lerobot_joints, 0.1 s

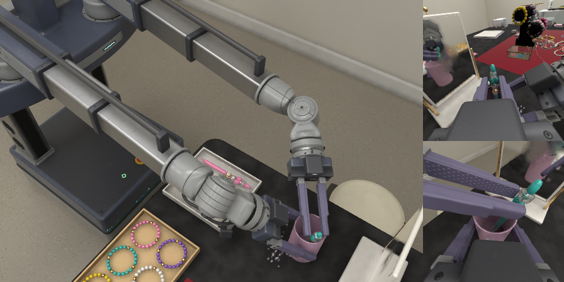R joints 5 156 177 38 -51 -51, 939 -133 49, 67 42 -61, 53 -85 -1, 63. L joints -10 174 198 64 -46 -72, 948 -146 120, 57 -76 -31, -80 -60 0, 21. Torso joints 446. Camera 986 -526 800, -37 50 -78, 80 59 0
{"right_j1.pos": 5.0, "right_j2.pos": 155.6, "right_j3.pos": 176.8, "right_j4.pos": 38.2, "right_j5.pos": -51.1, "right_j6.pos": -51.1, "right_grip.pos": 79, "left_j1.pos": -10.1, "left_j2.pos": 173.9, "left_j3.pos": 197.9, "left_j4.pos": 64.4, "left_j5.pos": -45.7, "left_j6.pos": -71.7, "left_grip.pos": 27, "t1.pos": 445.8}

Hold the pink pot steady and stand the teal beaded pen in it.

{"right_j1.pos": 5.0, "right_j2.pos": 155.5, "right_j3.pos": 176.8, "right_j4.pos": 38.2, "right_j5.pos": -51.1, "right_j6.pos": -51.1, "right_grip.pos": 71, "left_j1.pos": -10.1, "left_j2.pos": 174.0, "left_j3.pos": 197.9, "left_j4.pos": 64.3, "left_j5.pos": -45.6, "left_j6.pos": -71.8, "left_grip.pos": 37, "t1.pos": 445.8}
